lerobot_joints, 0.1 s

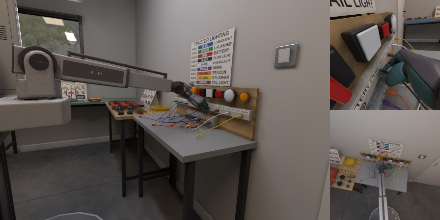R joints -6 83 281 -56 -62 139, 934 -60 908, 70 -12 -70, -16 -99 1, 0, tips 19 41 121, 16 62 122, 7 32 70, -8 29 64, -17 31 57. Torso joints 633. Base. Camera 88 -805 1074, 56 81 -17, 83 -56 2
{"j1.pos": -5.7, "j2.pos": 82.7, "j3.pos": 281.0, "j4.pos": -55.5, "j5.pos": -62.4, "j6.pos": 138.8, "grip.pos": 0, "thumb_x.pos": 19.4, "thumb_y.pos": 40.9, "thumb_z.pos": 121.0, "index_x.pos": 15.8, "index_y.pos": 61.6, "index_z.pos": 122.1, "middle_x.pos": 6.9, "middle_y.pos": 32.5, "middle_z.pos": 69.9, "ring_x.pos": -7.9, "ring_y.pos": 28.9, "ring_z.pos": 64.3, "little_x.pos": -17.0, "little_y.pos": 31.3, "little_z.pos": 56.6, "t1.pos": 633.1, "forward.pos": 0.0, "left.pos": 0.0, "turn_left.pos": 0.0}

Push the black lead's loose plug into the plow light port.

{"j1.pos": -5.7, "j2.pos": 82.6, "j3.pos": 286.3, "j4.pos": -55.6, "j5.pos": -62.3, "j6.pos": 138.9, "grip.pos": 0, "thumb_x.pos": 22.4, "thumb_y.pos": 67.9, "thumb_z.pos": 106.0, "index_x.pos": 22.8, "index_y.pos": 27.6, "index_z.pos": 107.1, "middle_x.pos": 6.9, "middle_y.pos": 32.5, "middle_z.pos": 69.7, "ring_x.pos": -8.1, "ring_y.pos": 29.1, "ring_z.pos": 63.3, "little_x.pos": -16.5, "little_y.pos": 31.4, "little_z.pos": 57.4, "t1.pos": 633.1, "forward.pos": 0.1, "left.pos": 0.0, "turn_left.pos": 0.0}
